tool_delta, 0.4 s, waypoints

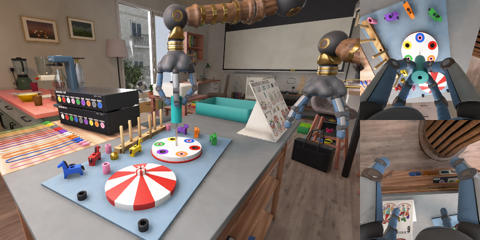R 517 216 682, 0 100 0, -100 0 -3, 195, tips 0 -110 179, 109 0 179, 0 109 179, -109 0 179. L -14 131 707, 0 100 0, 100 0 1, 34, tips 0 27 178, 28 -1 178, 1 -27 178, -27 2 178. Base. Camera 346, 0 28 96, 100 0 0

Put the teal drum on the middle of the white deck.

R500500500500500500500 L499500569500500500485t500488494i482504492m498516492r517497492 B500500500
